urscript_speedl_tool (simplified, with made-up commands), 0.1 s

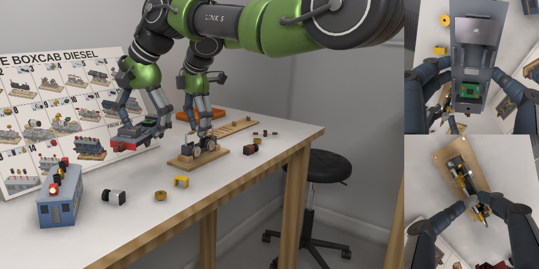R -7 265 862, 7 100 -2, 48 -5 -88, 25, tips 0 -16 145, 12 15 149, -12 36 147. L -119 226 721, 4 100 -1, -93 4 36, 49, tips 0 34 145, 12 -33 146, -12 -33 146. Base. Camera 351, 1 31 95, 100 -2 0

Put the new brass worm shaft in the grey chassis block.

right: speedl(in_tool([-0.005, -0.007, 0.057, 0.00, 0.00, 0.00]), a=5)
right: rq_move(213)
right: set_thumb([0.000, 0.000, 0.000])
right: set_index([0.000, 0.000, 0.000])
right: set_middle([0.000, 0.000, 0.000])
left: speedl(in_tool([0.000, 0.000, 0.000, 0.00, 0.00, 0.00]), a=5)
left: rq_move(185)
left: set_thumb([0.000, 0.000, 0.000])
left: set_index([0.000, 0.000, 0.000])
left: set_middle([0.000, 0.000, 0.000])
set_base([0.000, 0.000, 0.00])
